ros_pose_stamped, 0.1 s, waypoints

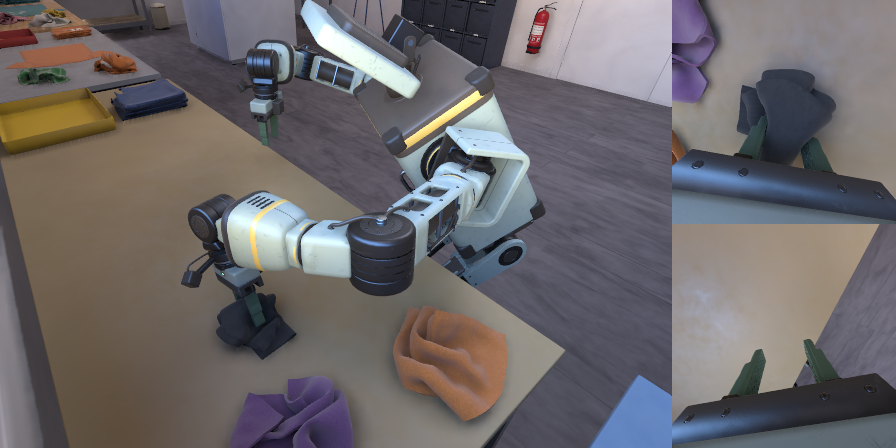R 469 -200 134, 1 0 -100, -45 -89 -1, 54. L 538 365 24, -18 30 -94, 49 -80 -35, 42. Base. Camera 461 872 626, -14 -78 -61, -98 17 0
right_pose: {position: {x: 0.4692, y: -0.1996, z: 0.1342}, orientation: {x: -0.972, y: 0.234, z: -0.006, w: 0.002}}
right_gripper: {position: 0.0543}
left_pose: {position: {x: 0.5377, y: 0.3649, z: 0.0239}, orientation: {x: -0.948, y: -0.265, z: 0.047, w: 0.172}}
left_gripper: {position: 0.0423}
base: {forward: 0.0000, left: 0.0000, turn_left: 0.000}

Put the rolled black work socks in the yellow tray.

right_pose: {position: {x: 0.4693, y: -0.2000, z: 0.1346}, orientation: {x: -0.972, y: 0.234, z: -0.001, w: 0.001}}
left_pose: {position: {x: 0.5381, y: 0.3643, z: 0.0256}, orientation: {x: -0.941, y: -0.263, z: 0.056, w: 0.204}}
left_gripper: {position: 0.0353}
base: {forward: 0.0002, left: -0.0001, turn_left: 0.000}
